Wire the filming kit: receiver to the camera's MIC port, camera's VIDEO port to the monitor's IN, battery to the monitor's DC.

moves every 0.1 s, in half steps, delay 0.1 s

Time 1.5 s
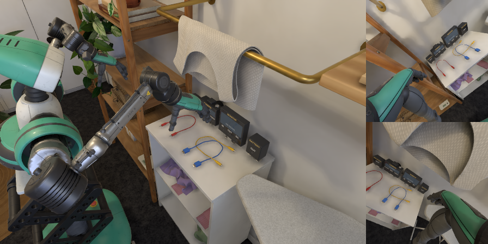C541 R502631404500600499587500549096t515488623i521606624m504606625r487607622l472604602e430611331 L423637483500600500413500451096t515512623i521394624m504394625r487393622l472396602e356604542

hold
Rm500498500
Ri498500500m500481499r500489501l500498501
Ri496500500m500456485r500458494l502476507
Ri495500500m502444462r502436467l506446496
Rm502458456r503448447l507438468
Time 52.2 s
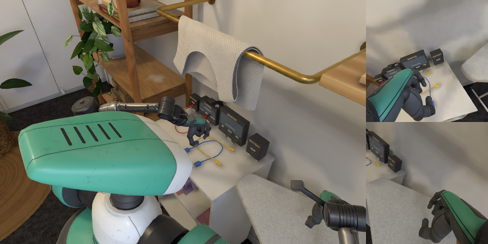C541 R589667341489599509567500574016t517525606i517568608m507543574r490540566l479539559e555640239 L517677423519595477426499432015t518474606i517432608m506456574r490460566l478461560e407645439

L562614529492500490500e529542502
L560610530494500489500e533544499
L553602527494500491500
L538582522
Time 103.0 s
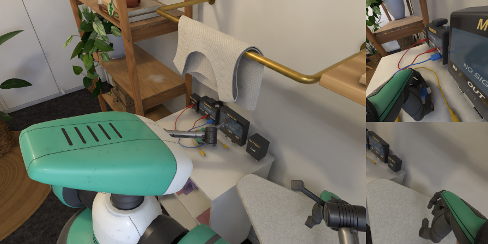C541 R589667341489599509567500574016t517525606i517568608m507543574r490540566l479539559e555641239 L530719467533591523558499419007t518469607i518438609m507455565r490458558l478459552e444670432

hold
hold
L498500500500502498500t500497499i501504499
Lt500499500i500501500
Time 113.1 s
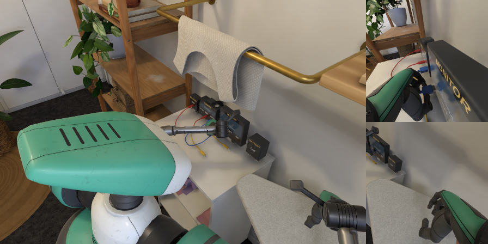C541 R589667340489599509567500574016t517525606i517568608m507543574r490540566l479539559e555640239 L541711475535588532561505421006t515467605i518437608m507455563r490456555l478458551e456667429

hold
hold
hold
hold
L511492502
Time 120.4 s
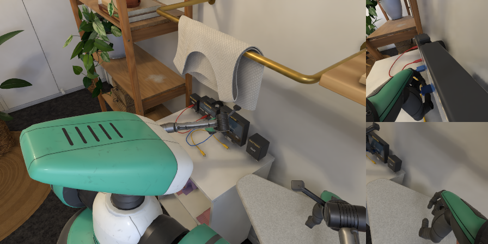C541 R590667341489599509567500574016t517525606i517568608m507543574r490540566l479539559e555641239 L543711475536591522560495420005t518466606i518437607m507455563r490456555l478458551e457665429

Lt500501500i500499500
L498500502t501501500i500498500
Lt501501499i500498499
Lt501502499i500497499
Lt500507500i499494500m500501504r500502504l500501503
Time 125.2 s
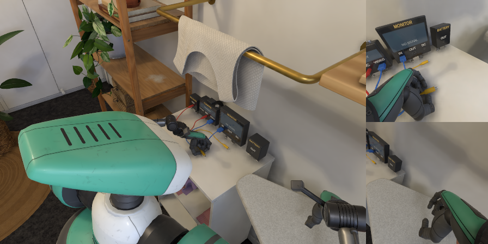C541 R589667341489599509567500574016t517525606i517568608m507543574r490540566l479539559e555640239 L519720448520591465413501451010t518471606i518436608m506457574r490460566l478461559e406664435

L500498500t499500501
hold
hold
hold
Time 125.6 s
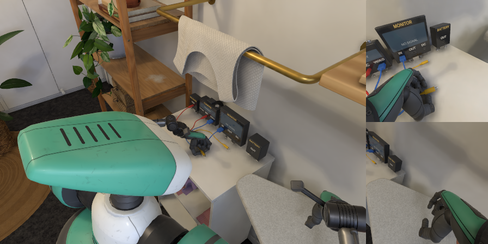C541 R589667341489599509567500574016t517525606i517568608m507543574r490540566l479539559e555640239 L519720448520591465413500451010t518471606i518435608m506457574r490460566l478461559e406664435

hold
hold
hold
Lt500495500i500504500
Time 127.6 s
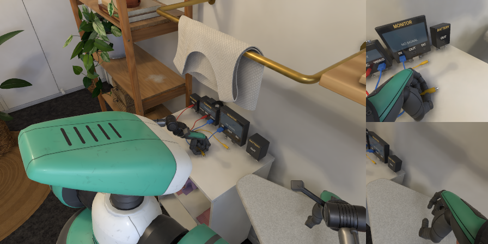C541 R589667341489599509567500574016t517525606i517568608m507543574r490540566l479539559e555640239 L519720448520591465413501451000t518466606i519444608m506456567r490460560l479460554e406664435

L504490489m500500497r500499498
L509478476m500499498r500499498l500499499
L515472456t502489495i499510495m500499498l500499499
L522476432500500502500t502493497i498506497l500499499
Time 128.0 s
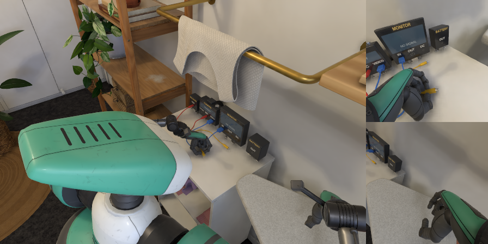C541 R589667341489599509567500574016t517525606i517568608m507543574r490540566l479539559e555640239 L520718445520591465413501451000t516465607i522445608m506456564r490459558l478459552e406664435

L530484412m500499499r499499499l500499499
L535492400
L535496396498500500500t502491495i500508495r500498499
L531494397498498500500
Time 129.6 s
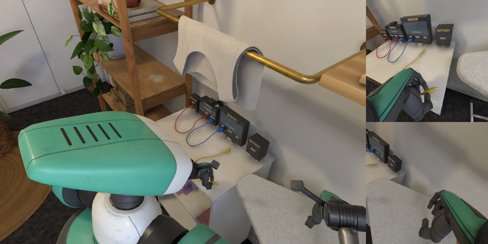C541 R589667341489599509567500574016t517525606i517568608m507543574r490540566l479539559e555640239 L526709400539590482485487402000t517465606i519445608m506455562r490457556l478458551e435682428

L561502556484438500500
L574504559483444498500
L581506560485450495500e571492470
L581506560486456493500e568482473
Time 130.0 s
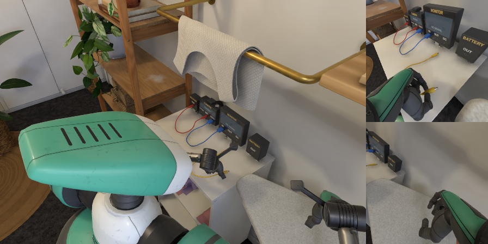C541 R589667341489599509567500574016t517525606i517568608m507543574r490540566l479539559e555640239 L539709412545589491531475408000t517465606i519445608m506455562r490457556l478458551e450685422

L574504556490464492500e560480475
L559504544493476495500e549480479
L542500532497486497500
L525498519
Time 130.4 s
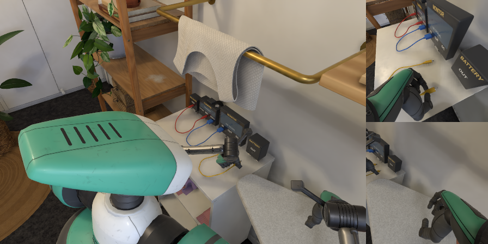C541 R589667341489599509567500574016t517525606i517568608m507543574r490540566l479539559e555640239 L555711423550587497553467422000t517465606i519445608m506455562r490457556l478458551e463681416

L510498510t500488494
L503500503t500492496i502509494
Lt499494498i501507496
hold
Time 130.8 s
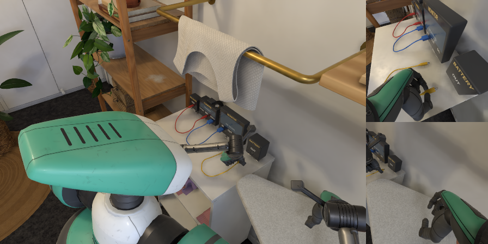C541 R589667341489599509567500574016t517525606i517568608m507543574r490540566l479539559e555640239 L558711426551586498555466423001t516465606i519445608m506455562r490457556l478458551e466679415

Lt500494497
hold
hold
L510498506497498503500
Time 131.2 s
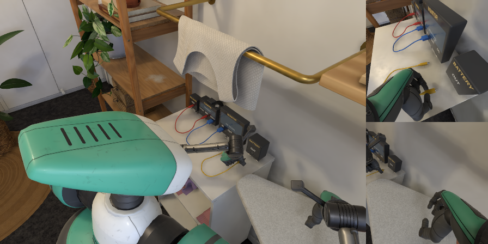C541 R589667341489599509567500574016t517525606i517568608m507543574r490540566l479539559e555640239 L558711426551586498555466423001t515466607i519445608m506455562r490457556l478458551e466679415

L519496514495494507500
L534492523492492512500
L541492528491492514500e558440477
L531494522494494510500i502508495e544446484
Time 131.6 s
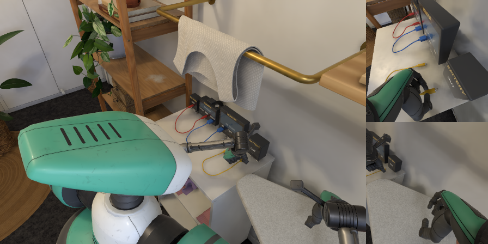C541 R589667341489599509567500574016t517525606i517568608m507543574r490540566l479539559e555640239 L562711429546589497559466427001t515466607i519445608m506455562r490457556l478458551e472675412

L516496515t501492496i502509494e521468493
Lt501493497i502508495
Lt500494497i501507496
hold
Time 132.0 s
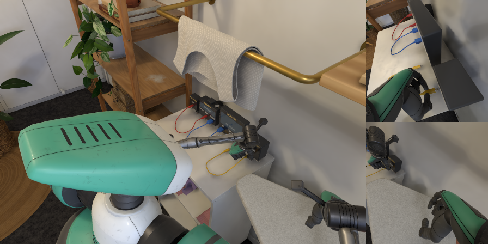C541 R589667341489599509567500574016t517525606i517568608m507543574r490540566l479539559e555640239 L566710432542591495562467429001t516466607i519445608m506455562r490457556l478458551e478667410

hold
L500498500
L500498500500498500500
L502498502500496500500
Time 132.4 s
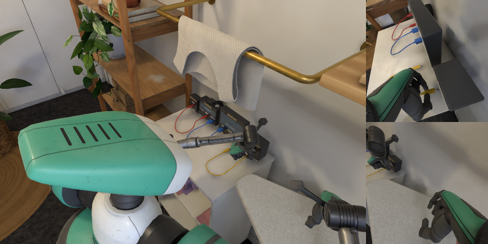C541 R589667341489599509567500574016t517525606i517568608m507543574r490540566l479539559e555640239 L566710432542590495562467429001t515466607i519445608m506455562r490457556l478458551e478667410

L503498503500494500500e508486498
L505498505500494500500e508482500
L508498507e508484498
L507498505e508488498
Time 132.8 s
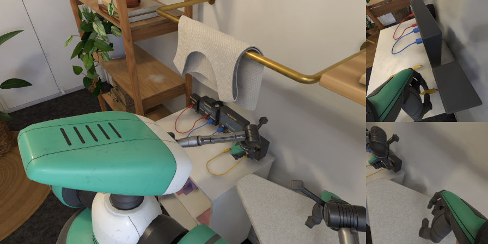C541 R589667341489599509567500574016t517525606i517568608m507543574r490540566l479539559e555640239 L567710433542590497565467432001t515466607i519445608m506455562r490457556l478458551e479664410

L507498505t502493497i502508495e506488499
Lt502492496i502509494e504492499
Lt503491496i502510494
Lt503490495i502511493
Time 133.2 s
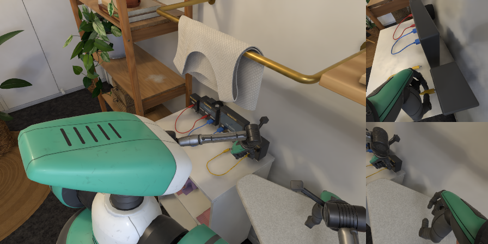C541 R589667340489599509567500574016t517525606i517568608m507543574r490540566l479539559e555641239 L568710434542591497565467432001t514465606i519445608m506455562r490457556l478458551e480662410

L502498502t503489495i501512492
Lt504484492i503515489m500500501
L502498502t506475484i506523480r500501501l501500501
L504498499t507471479i506526475
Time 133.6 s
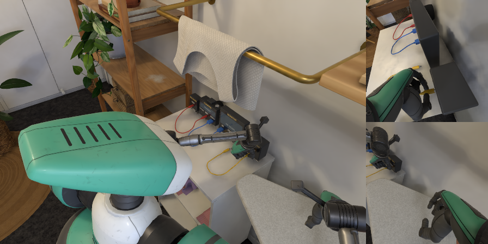C541 R589667340489599509567500574016t517525606i517568608m507543574r490540566l479539559e555640239 L568710434542590497565467432000t514465606i519445608m506455563r490457556l478458551e480662410

L504500499i507527474r499500500e504488499
L504500501t507471478e504484501
L505498503t507472479l500500499e504486499
L507498505e507488496
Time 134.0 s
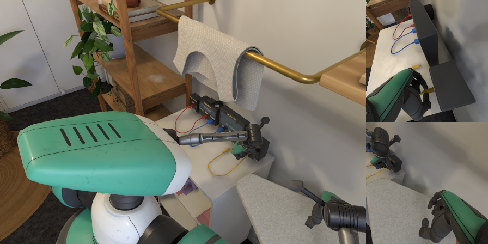C541 R589667340489599510567500574016t517525606i517568608m507543574r490540566l479539559e555640239 L569710433542591497565467431000t514463606i519444608m506455563r490457556l479458552e481660409

L510498506e509486494
L510498508e508486492
Le507490492
L507498505
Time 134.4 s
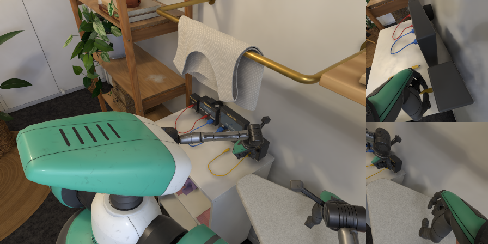C541 R589667340489599510567500574016t517525606i517568608m507543574r490540566l479539559e555640239 L570710434542591497565467432000t513463605i519443608m506455563r490457556l478458551e482658409

hold
hold
L505498503
L507498503
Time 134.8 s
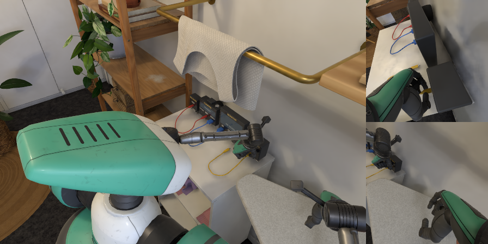C541 R589667340489599509567500574016t517525606i517568608m507543574r490540566l479539559e555640239 L570710434542591497565467432000t513463605i519443608m506455563r490457556l478458551e482658408

L511498504
L511498506t508474481i507529473m500500499e510484492
L511498506e509482494
hold
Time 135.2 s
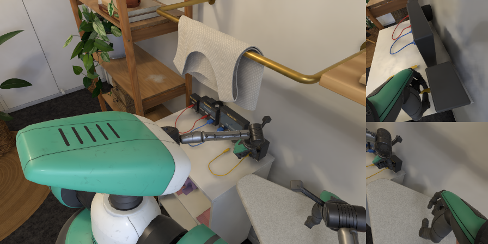C541 R589667340489599509567500574016t517525606i517568608m507543574r490540566l479539559e555640239 L571710434542591497565467432000t513462605i518443608m506455563r490457556l478458551e483656407

Lt509474479i507529476
hold
L510498506
hold
L502500502
L495502497
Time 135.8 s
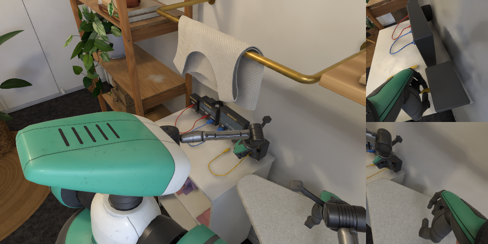C541 R589667340489599510567500574016t517525606i517568608m507543574r490540566l479539559e555640239 L571710434542591497565467432000t512461605i518442608m506455562r490457556l478458551e483656408

L495502497
hold
Lt507476481i506527479
Lt506479485i505525483r500499499
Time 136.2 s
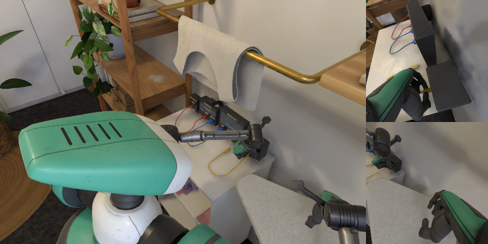C541 R589667341489599509567500574016t517525606i517568608m507543574r490540566l479539559e555640239 L570710434543590497565467431000t514462605i519442608m506455562r490457556l478458551e482657410

Lt504485490i503518489m500500499l500499499
L502502502t501494497i501507497l500500499e504490499
L505502503t500500499i500499500m500500501r500501500l500500501e507486496
Lt500501500i499498500m500500501r500501501l500501501
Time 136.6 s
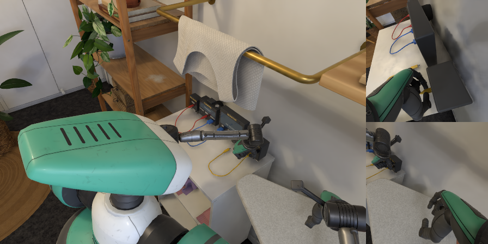C541 R589667341489599509567500574016t517525606i517568608m507543574r490540566l479539559e555640239 L570710434542591497565467431000t514463606i519443608m506455562r490456555l478458550e482656410

L504502501t501501500i500498500
Lt501502500i500498500
Lt501506500i499495499m500501502r500500501l501500501
Lt502507501i499494499m500501505r500500503l500500503
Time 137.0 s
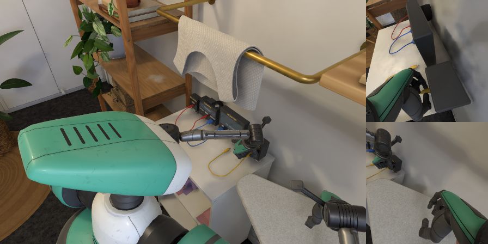C541 R589667341489599509567500574016t517525606i517568608m507543574r490540566l479539559e555640239 L571710434542590497565467431002t514465606i519440608m506455563r490457556l477459551e483655409

L500498500t503505501i499497500m500500506r500501503l501501504
Lt502503501i499498500m500500506r500502506l501502506
Lt501504500i499496500m500500506r500502505
Lm500501505r500500504l500500503
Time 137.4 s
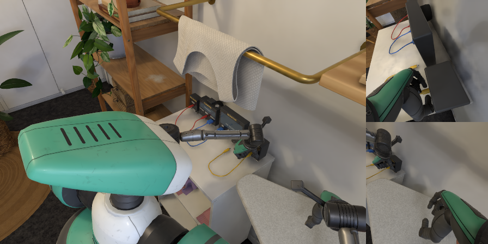C541 R589667341489599509567500574016t517525606i517568608m507543574r490540566l479539559e555640239 L571710434542590497565467431010t516471606i518435608m506455568r490458559l478459554e483655409

Lr500500502l500500502
Li500499500r500500502
L498494498m500500501e497490507
L493488495e493486514
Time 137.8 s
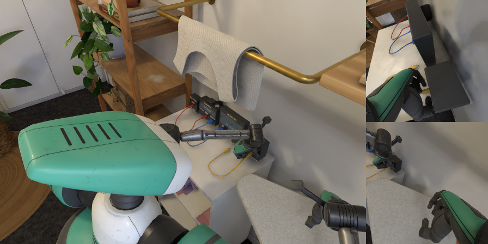C541 R589667341489599509567500574016t517525606i517568608m507543574r490540566l479539559e555640239 L571710434543590497565467431016t517475606i517431608m506456573r490459564l478460559e483655409

L483480496504500501500r500500501
L471474496509502504500
L453476502516506507500
L437484512523508509500
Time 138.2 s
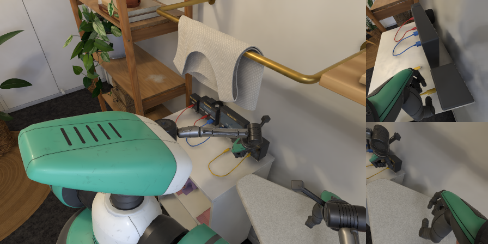C541 R589667341489599509567500574016t517525606i517568608m507543574r490540566l479539559e555640239 L567706433542591500565470430016t517475606i517431608m506456574r490459566l478461559e480653414

L431500531527508510500
L435514547529508510500
L445526555525508511500
L457532555520508508500
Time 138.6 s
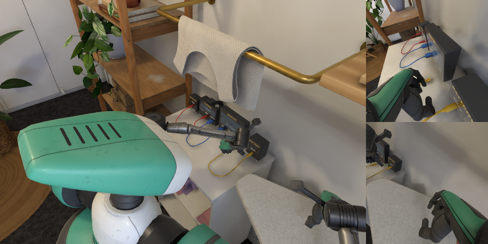C541 R589667341489599509567500574016t517525606i517568608m507543574r490540566l479539559e555640239 L554705440536592515562489422016t517475606i517431608m506456574r490459566l478461559e469653424

L474534540513506505500
L487534523
L494524511
L499512504
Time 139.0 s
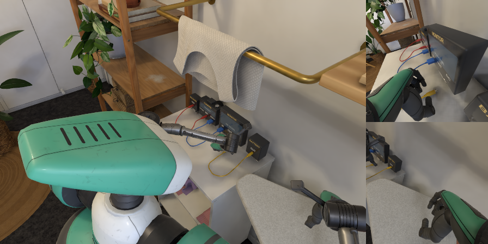C541 R589667341489599509567500574016t517525606i517568608m507543574r490540566l479539559e555640239 L547713449533592523558500419016t517475606i517431608m506456574r490459566l478461559e463656428

hold
hold
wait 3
L500502500t500497500i500502500
L500506502t501493498i501507497m500500499r500500499
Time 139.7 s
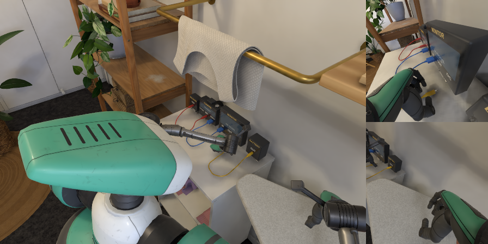C541 R589667341489599509567500574016t517525606i517568608m507543574r490540566l479539559e555640239 L547714450533592523558500419016t517475606i517431608m506456574r490459566l478461559e463657427

L500508502t500498500i500502500m499500500r500501500
L500510502t501497499i501504499
L500510500t501488495i502511495m500500498r500500498l501500498
L500510500502498500500t500500501i500500501m500500501r500499500l501500500
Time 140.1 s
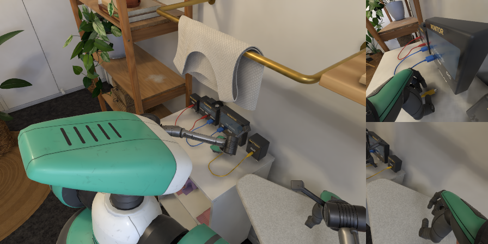C541 R589667341489599509567500574016t517525606i517568608m507543574r490540566l479539559e555640239 L547717450533592523558500419009t518470605i518436607m506456574r490460566l478461559e463658427

L498510500t501495498i501506498m500500499r500499499l501500499
L498510500500500500500t500507503i499494503m500500502r500500502l500500501
L500510500i499496502
L500512500t499505502r500500501
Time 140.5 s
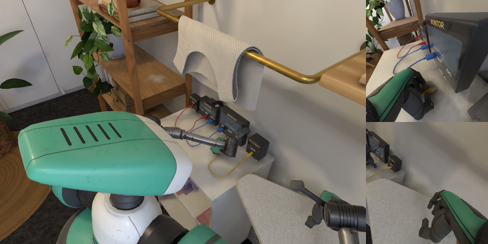C541 R589667341489599509567500574016t517525606i517568608m507543574r490540566l479539559e555640239 L547719450533591524559500419004t518467605i519439606m506457574r490460566l479461559e464659427

L500512500
L500500500
hold
L500500500
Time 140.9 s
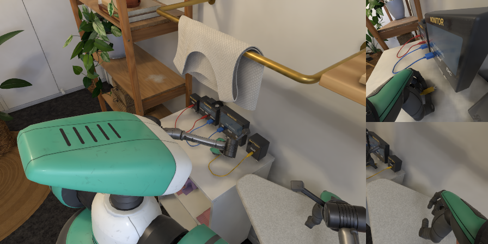C541 R589667340489599509567500574016t517525606i517568608m507543574r490540566l479539559e555640239 L547720450533591524559500419008t518470606i518436607m506457575r490460566l479461559e464660426

Li500498501
hold
hold
Lt500499500i499500500
Lt500495500i500505500
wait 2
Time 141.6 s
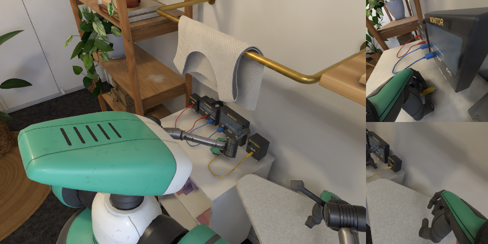C541 R589667341489599509567500574016t517525606i517568608m507543574r490540566l479539559e555640239 L547719450533591524559500419006t517468606i518437608m506457575r490460566l479461559e464660426

Li501505500
Li501505500
Lt500499500i500501500
Lt500501499i500501499m500500499
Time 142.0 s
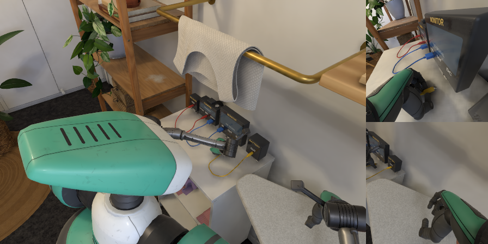C541 R589667341489599509567500574016t517525606i517568608m507543574r490540566l479539559e555640239 L547719450533591524559500419001t517466606i519442608m506457574r490460566l479461559e464660426

Lt500498498i500503498m500500497r500500498l500500498
Lt501495497i501505497r500500497
Lm500500497l501500497
Lt501494498i501505498m500500497r500500497
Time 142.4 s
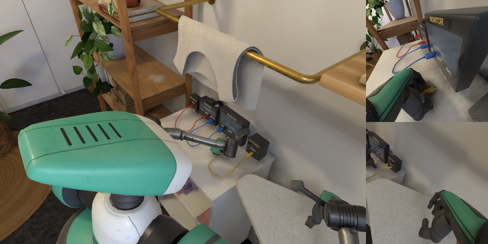C541 R589667341489599509567500574016t517525606i517568608m507543574r490540566l479539559e555640239 L547720450533592524559500419001t518465605i519443607m506457572r490460564l478460557e464660426

Lt500497499i500503499m500500497r500500497l501499498
Lt500499500i500502500m500500497l500500498
Lm500500497r500500497l500500498
Lt500498499r500499498l500499498
